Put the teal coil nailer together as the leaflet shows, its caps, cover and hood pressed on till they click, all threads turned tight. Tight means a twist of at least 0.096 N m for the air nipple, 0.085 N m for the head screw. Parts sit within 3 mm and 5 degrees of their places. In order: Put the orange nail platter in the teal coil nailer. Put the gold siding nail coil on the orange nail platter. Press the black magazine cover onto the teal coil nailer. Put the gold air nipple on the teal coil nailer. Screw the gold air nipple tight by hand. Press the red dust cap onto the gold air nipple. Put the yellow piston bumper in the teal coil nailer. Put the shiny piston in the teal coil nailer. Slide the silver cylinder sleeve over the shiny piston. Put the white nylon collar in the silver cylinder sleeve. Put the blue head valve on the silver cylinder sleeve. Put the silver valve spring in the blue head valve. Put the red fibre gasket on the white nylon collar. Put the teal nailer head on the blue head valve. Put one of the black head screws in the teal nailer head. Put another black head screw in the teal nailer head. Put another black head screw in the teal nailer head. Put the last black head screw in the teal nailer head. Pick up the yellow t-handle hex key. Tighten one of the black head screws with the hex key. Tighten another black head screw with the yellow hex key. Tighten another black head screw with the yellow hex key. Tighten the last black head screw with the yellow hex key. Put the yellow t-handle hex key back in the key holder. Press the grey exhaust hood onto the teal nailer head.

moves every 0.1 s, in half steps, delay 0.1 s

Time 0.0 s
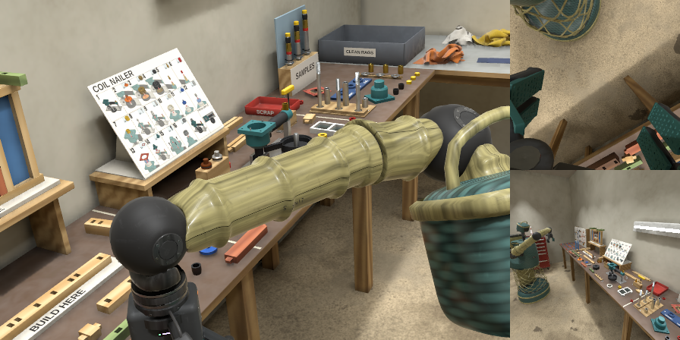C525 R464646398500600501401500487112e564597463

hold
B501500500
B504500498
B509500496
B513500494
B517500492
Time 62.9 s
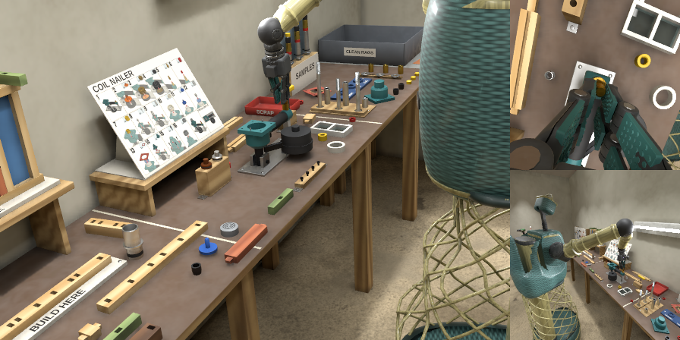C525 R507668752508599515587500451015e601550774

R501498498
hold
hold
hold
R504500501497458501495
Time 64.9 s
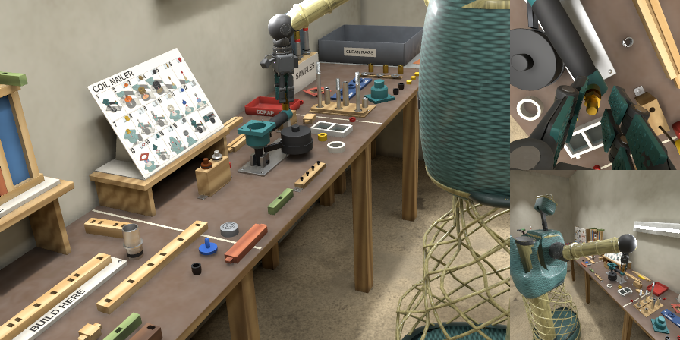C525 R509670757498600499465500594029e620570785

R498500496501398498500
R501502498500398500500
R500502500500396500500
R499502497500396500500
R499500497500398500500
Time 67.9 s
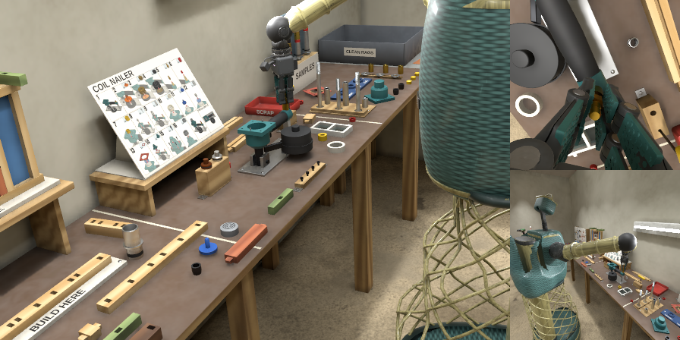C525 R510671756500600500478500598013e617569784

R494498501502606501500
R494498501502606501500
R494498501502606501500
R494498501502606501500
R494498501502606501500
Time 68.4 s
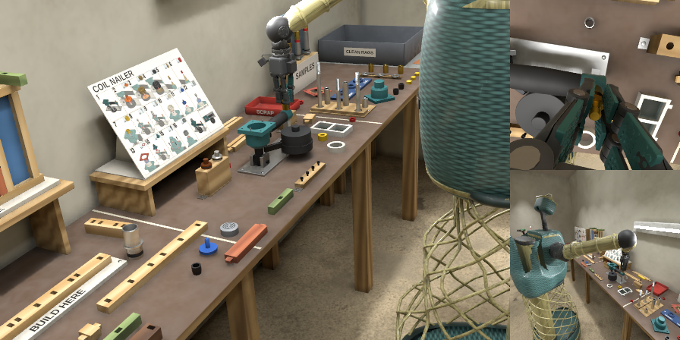C525 R510671756500600500568500573013e616565783

R496498502503608499500e493482493
R496498502501608498500
R496498502500606500500
R494498501502606501500
R494498501503606499500
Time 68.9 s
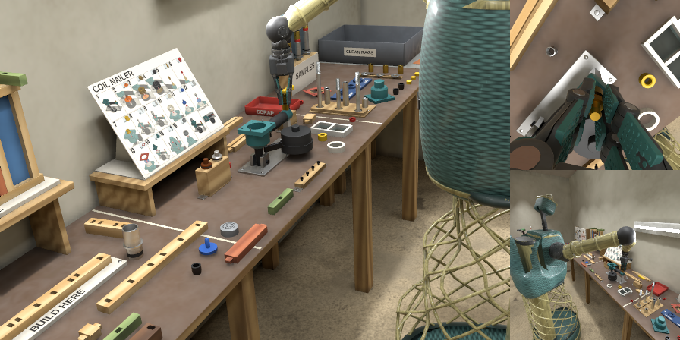C525 R510671756500600499599500484013e614560781

R494498501502606501500
R496496502502594501500
R496496502502556501500
hold
hold
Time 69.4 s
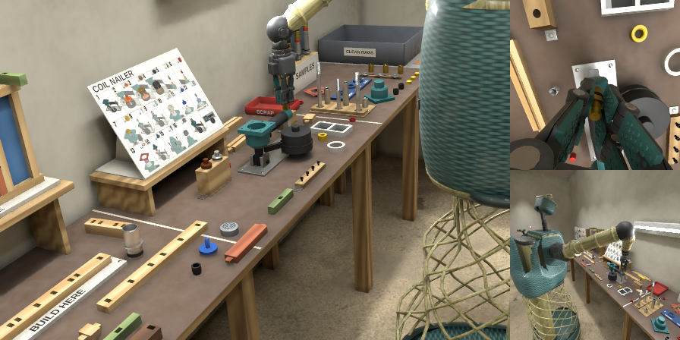C525 R510671756500600500556500417013e611553778

R496496502502502501516
hold
hold
R498500499
R499500497501498498500
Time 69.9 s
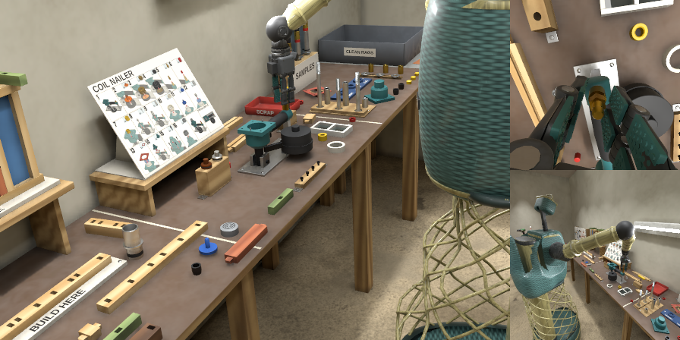C525 R509671756500600500555500416029e611553778

R501498498500468500500
R500498500500424500500
R500500500500400500500
R498500499500396500500
R499500497500398500500e514532514
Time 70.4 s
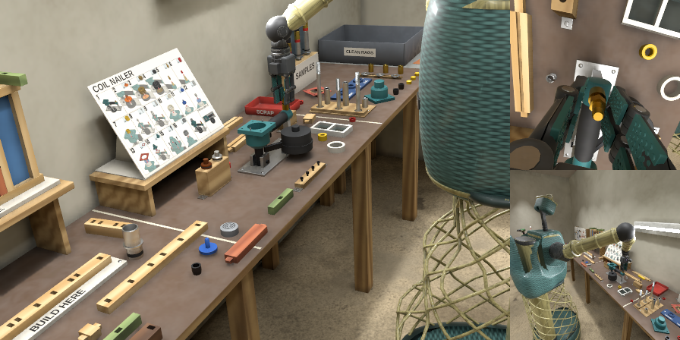C525 R509671756500600500586500450029e612556779

R501498498500396500500
R501500498500396500500
R501498498500398500500
R499498497500398500500
R501500498500398500500
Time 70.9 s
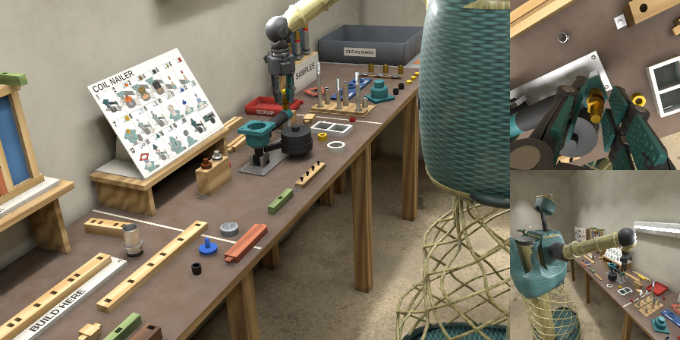C525 R509671756500600500591500542029e615563782

R501500498500396500500
R498498499499396502500
R498498499499398502500
R501500498500398500500
R501500498500396500500
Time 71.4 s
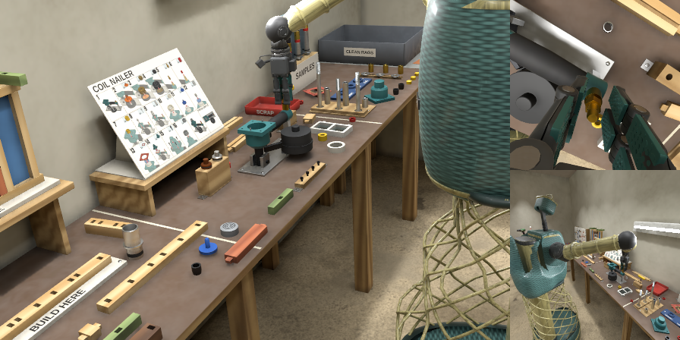C525 R509671756500600500518500598029e617568784

R501500498500396500500
R500498500500396500500
R498498499500396500500
R499498497500398500500
R501500498500398500500
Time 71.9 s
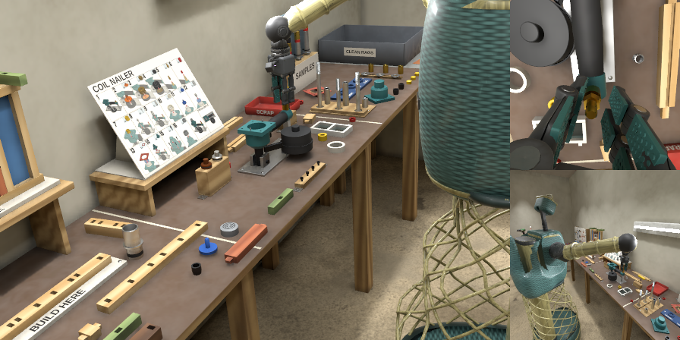C525 R509671756500600500430500571029e617571785

R501500498500396500500
R501500498500396500500
R499498497500398500500
R499498497500398500500
R500498500500396500500
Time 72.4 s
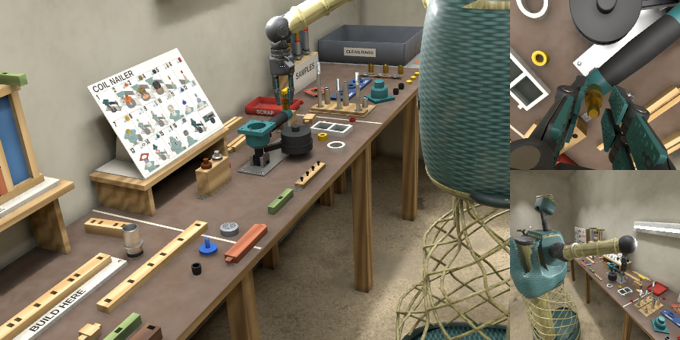C525 R509671756500600500401500484029e618573785

R500500500500396500500
R501500498500398500500
R501500498500420500500
R499498497500460500500
hold
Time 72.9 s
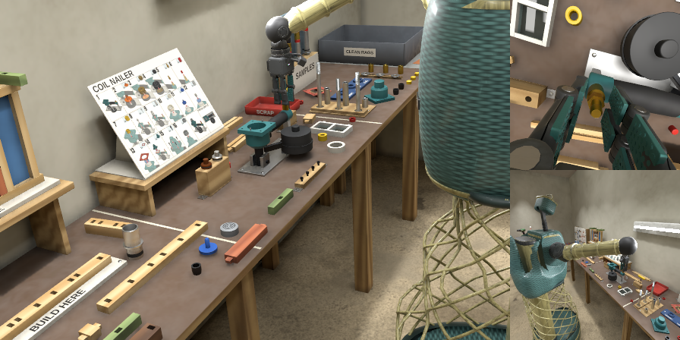C525 R509671756500600500451500413029e619575786

hold
hold
R500498500500500500478
hold
hold
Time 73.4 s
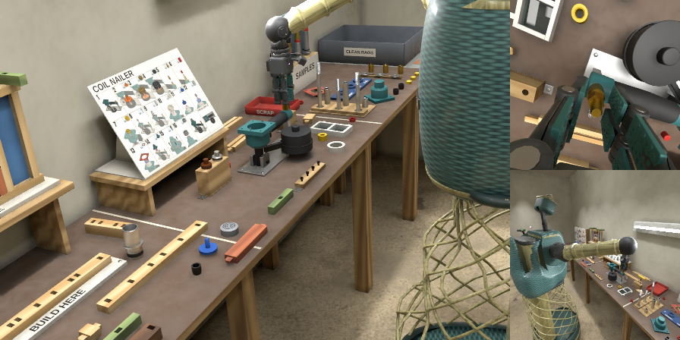C525 R509671756500600500456500410023e619575786

hold
hold
hold
R496498502501524503500
R496498502502564501500
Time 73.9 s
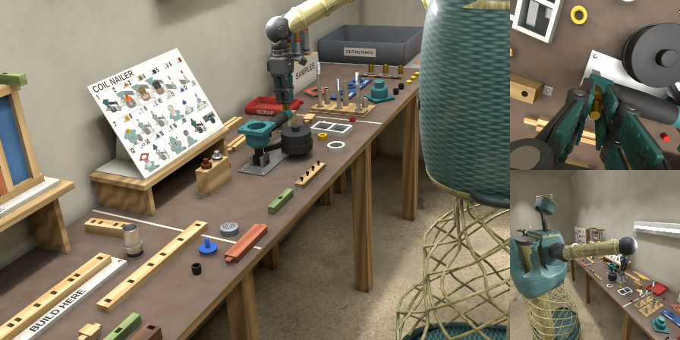C525 R510671756501600500454500411013e619575786

R496498502502592501500
R496498502502602501500
R496498502502606501500
R496498502502606501500
R494498501502604501500e498496499
